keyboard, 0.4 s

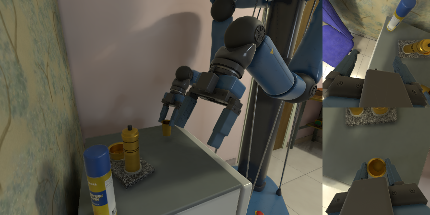R 22 273 623, -35 85 -40, -75 0 66, 46. L 73 154 306, -45 85 -28, -52 0 85, 94. Base. Camera 361, 0 32 95, 100 1 0

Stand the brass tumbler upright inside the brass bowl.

R> a72 r24 s54 e3 x10
